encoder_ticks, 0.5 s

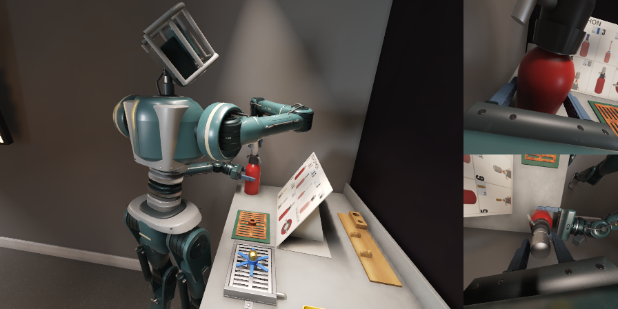R joints 96 32 -88 93 -85 95 -160, 482 -125 276, 0 -1 -100, -66 75 -1, 44. L joints 21 5 -41 80 -97 32 -68, 486 -129 99, 36 -92 -18, -93 -36 0, 83. Torso joints 502. Base. Camera -500 -574 573, 81 49 -31, 52 -85 4
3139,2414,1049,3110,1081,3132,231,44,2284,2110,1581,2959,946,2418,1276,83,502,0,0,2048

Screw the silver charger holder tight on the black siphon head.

3140,2412,1048,3108,1082,3133,307,27,2282,2110,1582,2960,948,2417,1271,73,502,0,0,2048
